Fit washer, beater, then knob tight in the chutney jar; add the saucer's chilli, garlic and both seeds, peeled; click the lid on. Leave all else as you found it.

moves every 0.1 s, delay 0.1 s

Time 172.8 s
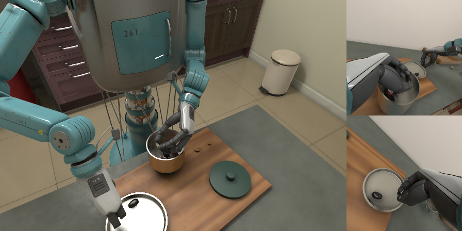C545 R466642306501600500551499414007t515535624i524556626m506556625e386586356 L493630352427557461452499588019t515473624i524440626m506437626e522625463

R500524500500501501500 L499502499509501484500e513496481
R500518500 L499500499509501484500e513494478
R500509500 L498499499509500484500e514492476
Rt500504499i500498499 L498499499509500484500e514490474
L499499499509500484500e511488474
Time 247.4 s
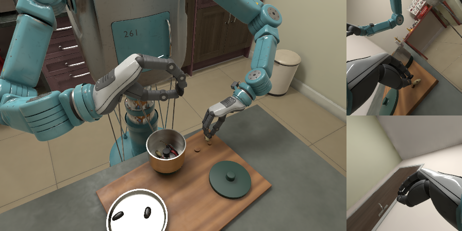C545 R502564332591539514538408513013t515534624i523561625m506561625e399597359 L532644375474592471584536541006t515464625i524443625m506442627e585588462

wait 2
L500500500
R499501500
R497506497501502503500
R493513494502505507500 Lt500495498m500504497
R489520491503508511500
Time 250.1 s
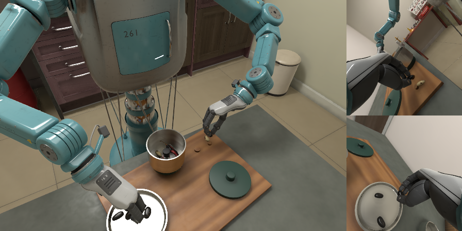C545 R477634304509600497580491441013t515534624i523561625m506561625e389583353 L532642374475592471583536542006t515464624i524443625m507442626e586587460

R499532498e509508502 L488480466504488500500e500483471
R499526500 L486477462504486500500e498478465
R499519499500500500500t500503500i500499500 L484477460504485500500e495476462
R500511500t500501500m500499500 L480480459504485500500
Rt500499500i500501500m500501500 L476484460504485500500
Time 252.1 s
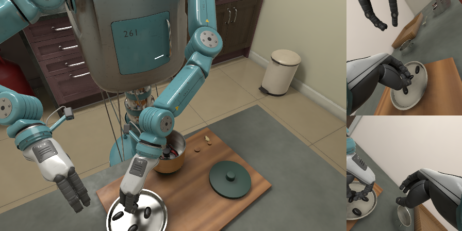C545 R452613302529589464556454431023t515528624i523566625m506566626e360571369 L475646315493598481532521593006t515464624i524443625m507442626e522586407

Lt500501500i500499500m500499500
Lt500501500i500498500m500499500
Lt500502500i500498500m500498500
Lt500503500i500497500m500497500
Lt500505500i500495500m500494500
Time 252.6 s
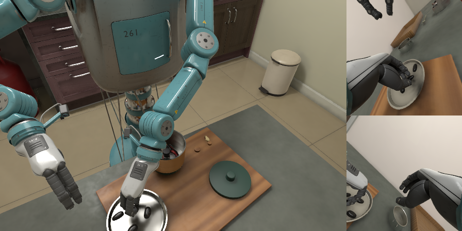C545 R450610302531587461554451432023t515528624i523566625m506566626e358569371 L475649315493598481532521593009t515466624i524442625m507441626e520586408

Li500495500
Lm500497500
hold
hold
hold
L500492500
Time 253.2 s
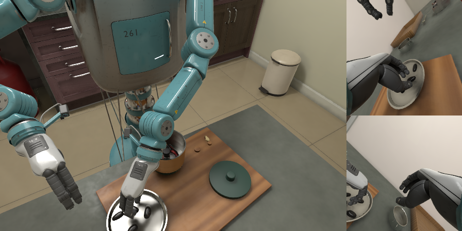C545 R450610302531587462554451432023t515528624i523566625m506566626e358569371 L475649315493598481532521593019t515470624i524436625m507435626e520586408

L502482501e516493497
L510474504500501500500e530490497
L519469508501503500500
L530469512501505499500
L537471516501506499500
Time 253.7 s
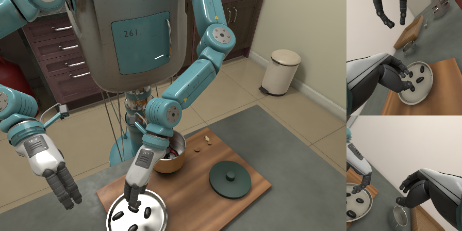C545 R450610302531587462554451432023t515528624i523566625m506566626e358569371 L481637318493598481535520592019t515470624i524436625m507435626e532583407

L539476520502508499500
L539480523503510499500
L538486527503511498500e545485518
L537491530503513498500
L536496534503515498500
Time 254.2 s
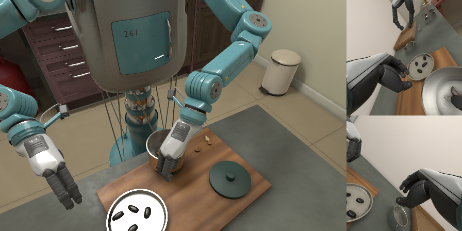C545 R450610302531587462554451432023t515528624i523566625m506566626e358569371 L502626330494599485550516585020t515470624i524436625m507435626e558576414

L535499537503516497500
L533501537504516497500
L530503535504516498500
L527508535503515498500
L524513535503515498500
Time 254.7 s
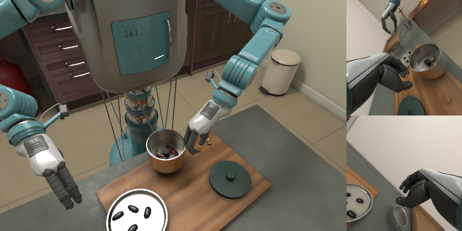C545 R450610302531587462554451432023t515528624i523566625m506566626e358569371 L519627350495600492573509568020t515470624i524436625m507435626e576573428

L520518535504515498500
L516521534503514497500e510503518
L513523533503513497500
L512522530503512498500
L509519524503510499500
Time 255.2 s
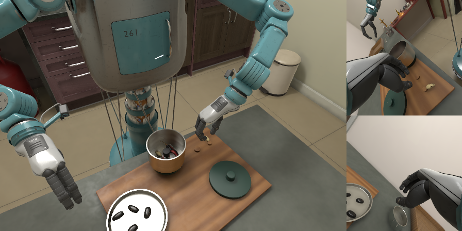C545 R450610302531587461554451432023t515528624i523566625m506566626e358569371 L529637368499600498588502547020t515470624i524436625m507435626e583575440

L506513516502507499500
L503507508
L501502503
hold
hold
L499506502500503500500
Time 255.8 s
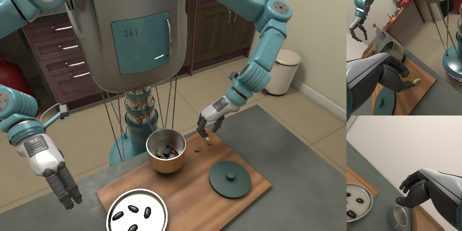C545 R450610302531587462554451432023t515528624i523566625m506566626e358569371 L531642375500600500592500539020t515470624i524436625m507435626e584578444

L498513504500506500500
L497518504500507500500
L497520503500507500500
L499517502
L500512501t500496500i500502500m500504499
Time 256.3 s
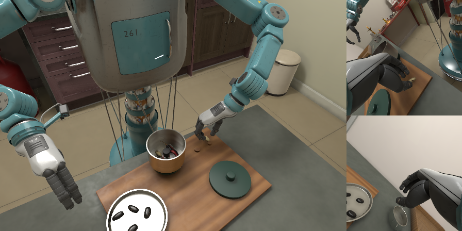C545 R450610302531587462554451432023t515528624i523566625m506566626e358569371 L530649376500600500595500530020t515470624i524436625m507435626e582581443

L500507500t500494500i500505500m500506499
hold
Lt500495500i500505500m500505500
Lt500494500i500505500m500504500
Li500505500m500504500
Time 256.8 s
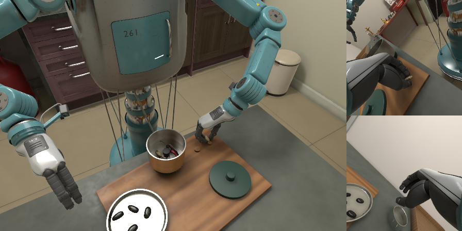C545 R450610302531587461554451432023t515528624i523566625m506566626e358569371 L530652376500600500596500530010t515466625i524441625m507441625e581583443

Lt500499499i500505500m499500500
Lt500495498i499501499m499502499
L500501501t501493498i499501499
L500500501
L500498500
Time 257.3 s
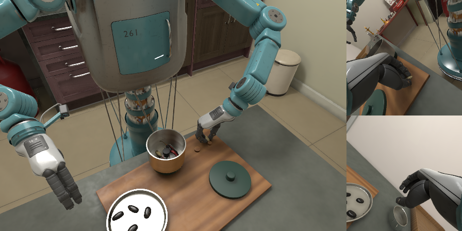C545 R450610302531587462554451432023t515528624i523566625m506566626e358569371 L530652376500600500596500530006t515465625i524444625m506443625e581583443

L500497500
L500494500
L500492500
L500491500
L500491500
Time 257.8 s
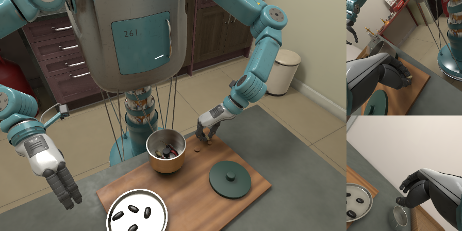C545 R450610302531587462554451432023t515528624i523566625m506566626e358569371 L530650377500600500596500530005t515463625i524443625m506442626e582582443

Lt500496498i499502499m500503498
hold
L500500500
hold
L500499500
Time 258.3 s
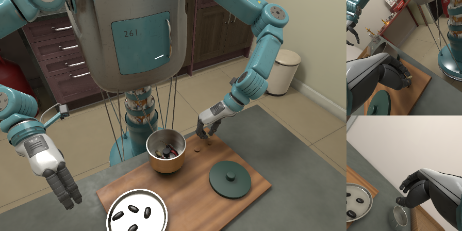C545 R450610302531587462554451432023t515528624i523566625m506566626e358569371 L530647377500600500596500530006t515464624i523443625m506443625e582581443

L498492499e502493498
L496482497500498501500
L489470492502495503500
L481463487503493505500
L475463484503492506500
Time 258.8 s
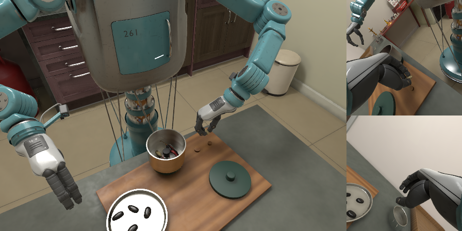C545 R450610302531587461554451432023t515528624i523566625m506566626e358569371 L528640375498600501594502533006t515464624i523443625m506443625e583577442

L472467482504491507500
L469474480505489508500e490493479
L465481477505487509500e487496478
R500500500 L462489476505486510500e483502478
L461495476506486510500e480505479
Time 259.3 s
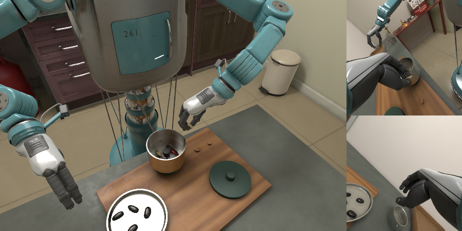C545 R450610302531587462554451432023t515528624i523566625m506566626e358569370 L511624365483598508585511551006t515464624i523443625m506443625e578573432

L466502479505488509500
L472508484503490507500
L481518491501494504500
L488528497501497502500
L492531501t499495499m500503499
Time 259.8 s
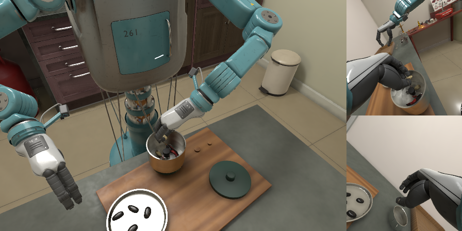C545 R450610302531587461554451432023t515528624i523566625m506566626e358569371 L494626355468594511572517568006t515464624i523443625m506443625e569578423

L495530502
L497525501
L497518501
L498509501
hold
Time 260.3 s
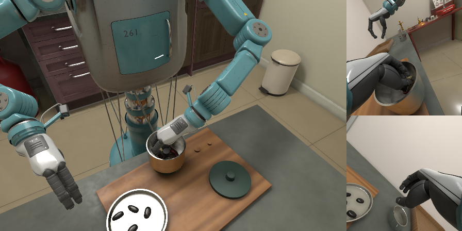C545 R450610302531587462554451432023t515528624i523566625m506566626e358569371 L491640356467594511571517568006t514464624i523443625m506442625e564586424

hold
Lt500497499m500502499
Lt500499500i500501500m500501500
Lt500501500i500499500m500499500
Lt500501500i500498500m500499500
Lt500502500i500497500m500498500
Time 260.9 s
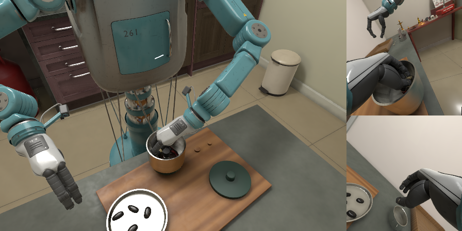C545 R450610302531587462554451432023t515528624i523566625m506566626e358569371 L491641356467594511571517568007t514465625i523443625m506442625e564587424

Lt500503500i500497500m500497500
Lt500505500i500495500m500495500
Lt501504500
hold
hold
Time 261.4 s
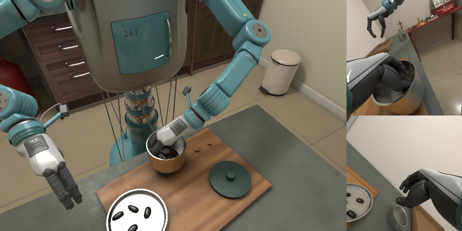C545 R450610302531587462554451432023t515528624i523566625m506566626e358569371 L491641356467594511571517568017t514469625i523438625m506437625e564587424

Li500499500
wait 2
L501493499e504493498
L503483499
L505472498
L506465498t500503500i500497500m500497500
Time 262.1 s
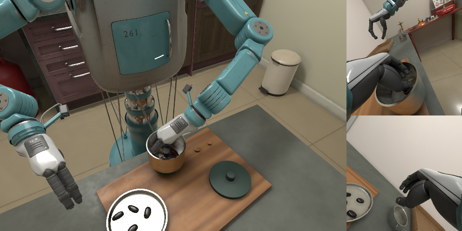C545 R450610302531587462554451432023t515528624i523566625m506566626e358569371 L491638356467594511571517568019t515470625i523436625m506436625e565584424

L509467498500498499500t500508500i500492500m500492500
R500500500 L512474496500496498500t500509500i500491500m500491500
L518484494501492497500
L524492492501487496500e513482505
L527498492501485495500
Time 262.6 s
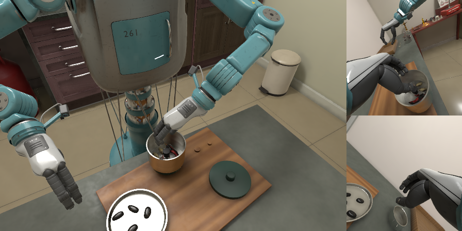C545 R450610302531587462554451432023t515528624i523566625m506566626e358569371 L498623354469595509567515573036t515479625i523428625m506427625e571575424

L527502491501484494500
L527504491501484494500
L529504490501484494500
L529505491501484493500
L528506491501483493500
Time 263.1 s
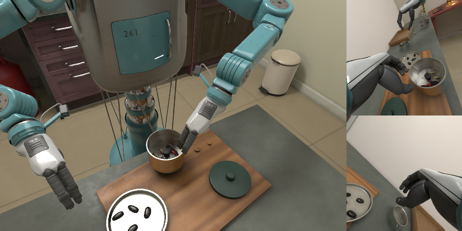C545 R450610302531587462554451432023t515528624i523566625m506566626e358569371 L513624349477597503544508590038t515480625i523427625m506427625e576569427

L527509491501483494500
L527510491501484494500
L526512491501485494500
L525513491501486494500
L525515491501485494500
